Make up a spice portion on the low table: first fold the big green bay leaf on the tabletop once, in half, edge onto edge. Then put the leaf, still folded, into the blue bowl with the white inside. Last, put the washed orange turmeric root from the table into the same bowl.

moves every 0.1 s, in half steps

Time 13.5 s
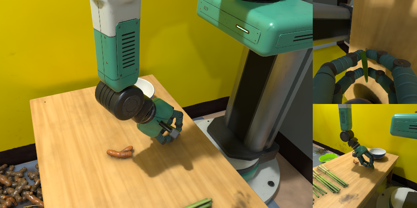C538 R516617375550574545446567450000t518493646i518509645m482508646r482492645e492496353

R475520477484500517500
R477518477476500527500
R480514481470500531500
R483514484469500533500
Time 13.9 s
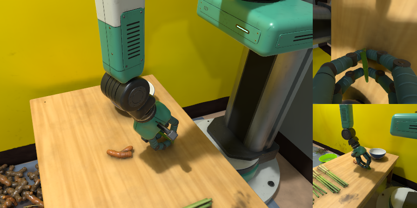C538 R511621370536588533436548441000t518493646i518509646m482508646r482492645e493492354

R486514488469500533500
R489512489469500533500
R493512491469500533500
R496510494469500533500
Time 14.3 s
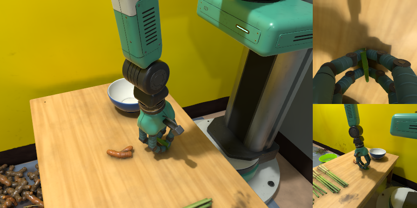C538 R508624368515598514428521434000t518493646i518509646m482508646r482492645e494487355

R497508497469500533500
R500506500472500532500
R500504500481500520500
hold
